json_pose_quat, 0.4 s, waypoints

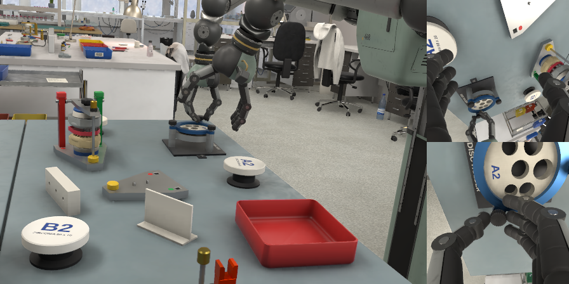R 579 -102 943, 1 1 -100, 99 17 1, 19, tips 0 -18 145, 23 15 147, 0 18 147, -23 15 147. L 598 229 1034, 35 -22 -91, 93 1 36, 109, tips 0 64 145, 23 -63 146, 0 -63 146, -23 -63 146. Base. Camera 737 1217 1241, -15 -95 -27, -99 13 8
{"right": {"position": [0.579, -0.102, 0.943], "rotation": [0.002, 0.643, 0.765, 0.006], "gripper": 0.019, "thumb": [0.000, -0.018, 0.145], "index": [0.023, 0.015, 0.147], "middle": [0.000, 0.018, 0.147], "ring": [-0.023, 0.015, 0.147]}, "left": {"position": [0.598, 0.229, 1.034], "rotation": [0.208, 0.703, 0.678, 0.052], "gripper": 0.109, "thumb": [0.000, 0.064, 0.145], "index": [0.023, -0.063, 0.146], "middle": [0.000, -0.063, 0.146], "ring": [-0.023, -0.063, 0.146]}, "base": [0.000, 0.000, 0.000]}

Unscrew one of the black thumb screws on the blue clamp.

{"right": {"rotation": [0.003, 0.248, 0.969, 0.007], "gripper": 0.002, "thumb": [0.000, -0.004, 0.139], "index": [0.023, 0.008, 0.144], "middle": [0.000, 0.010, 0.144], "ring": [-0.023, 0.008, 0.144]}, "left": {"thumb": [0.000, 0.065, 0.145]}}
